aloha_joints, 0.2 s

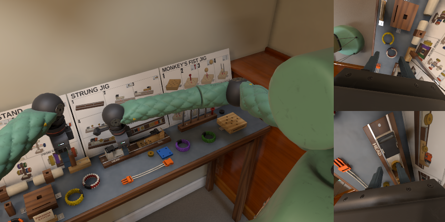R joints 73 27 -84 94 -113 95 -4, 807 -38 54, 8 -16 -98, 94 -32 13, 38. L joints 83 48 -82 107 -94 94 -42, 761 214 202, 0 0 -100, 98 -18 0, 54. Torso joints 697. Camera 25 376 871, 62 -52 -58, -65 -76 -2
[1.447, 0.831, -1.426, 1.862, -1.640, 1.643, -0.727, 0.49, 1.278, 0.465, -1.473, 1.640, -1.980, 1.660, -0.072, 0.35, 0.697]

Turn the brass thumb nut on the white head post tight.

[1.448, 0.830, -1.426, 1.862, -1.640, 1.644, -0.725, 0.49, 1.275, 0.481, -1.472, 1.627, -1.975, 1.648, -0.100, 0.35, 0.696]
